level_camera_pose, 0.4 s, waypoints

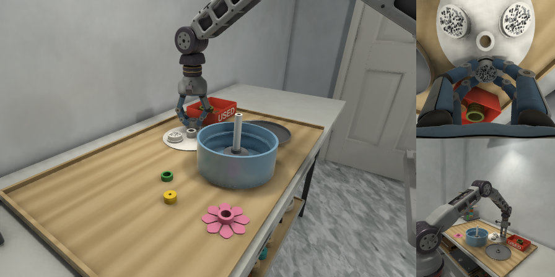R -45 312 779, 1 100 0, -100 1 5, 23, tips 18 -19 146, 18 20 146, -18 21 146, -18 -20 146. Base. Camera 362, 1 44 90, 100 -1 0
R489578445501600500400501505023t500500500i500500500m500500500r500500500 B500500500

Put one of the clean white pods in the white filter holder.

R489582445500600500400500505008t500503499i500495499m500495499r500505499
